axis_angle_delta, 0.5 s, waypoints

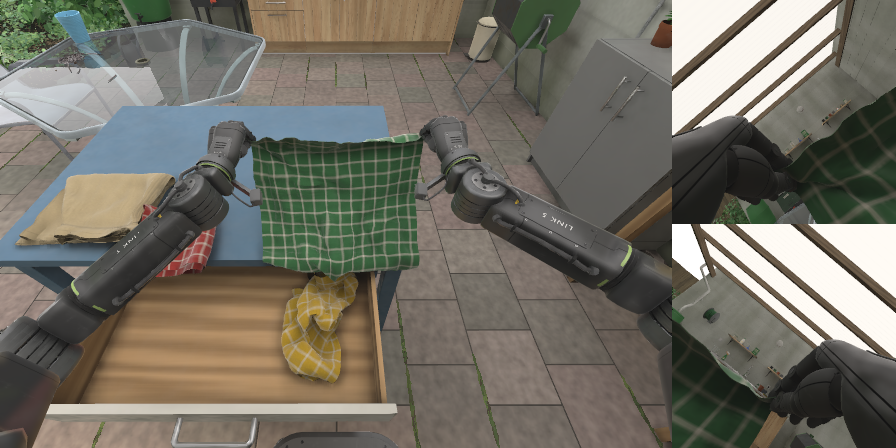R 665 -187 1012, 82 12 -55, 55 8 83, 0, tips 12 39 105, 18 44 106, 4 38 105, -10 39 103, -23 40 92. L 653 178 1009, 83 -11 -55, -55 7 -83, 0, tips 10 -37 105, 19 -41 105, 3 -43 106, -10 -38 102, -23 -40 92. Base. Head 0 50. Camera 131 0 1363, 64 0 -77, 0 -100 0

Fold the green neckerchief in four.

right position: 2.8 0.0 -1.6; rotation: -0.16 0.05 -0.99 1.7; thumb: 0.2 1.6 -0.7; index: -0.2 -1.2 -0.5; middle: 0.0 -0.4 -0.2; ring: 0.0 0.0 0.0; little: 0.0 0.0 0.0
left position: 2.7 0.0 -1.4; rotation: 0.05 0.19 0.98 1.6; thumb: 0.4 -1.6 -0.7; index: -0.3 1.0 -0.5; middle: 0.0 0.6 -0.3; ring: 0.0 -0.1 0.0; little: 0.0 -0.1 0.0
head: -0.2 0.0
